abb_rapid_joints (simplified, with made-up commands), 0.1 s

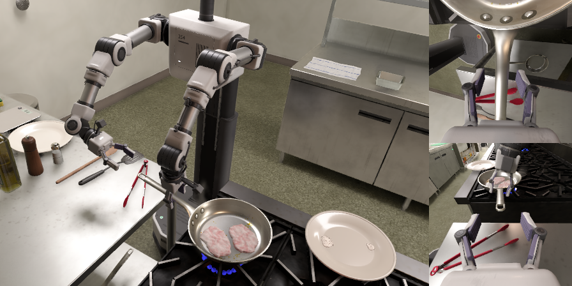R joints 95 -13 53 84 -74 44, 647 89 171, -10 95 -30, 99 11 0, 75. L joints 105 8 63 3 -58 -96, 621 298 99, -25 -11 -96, 97 3 -26, 59. Torso joints 840. Camera 1325 843 917, -72 -42 -55, -55 83 8
T_ROB_R: MoveAbsJ [94.8,-12.8,52.9,83.8,-73.6,43.7], v10, fine, tool0;
T_ROB_R: g_MoveTo 74.5;
T_ROB_L: MoveAbsJ [105.4,7.6,62.6,2.6,-57.7,-96.2], v10, fine, tool0;
T_ROB_L: g_MoveTo 59.4;
Set_torso [840.3];

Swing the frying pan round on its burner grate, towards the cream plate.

T_ROB_R: MoveAbsJ [95.7,-11.6,53.9,82.6,-74.7,43.7], v100, fine, tool0;
T_ROB_L: MoveAbsJ [104.6,7.5,62.4,2.8,-57.1,-96.3], v60, fine, tool0;
T_ROB_L: g_MoveTo 19.4;
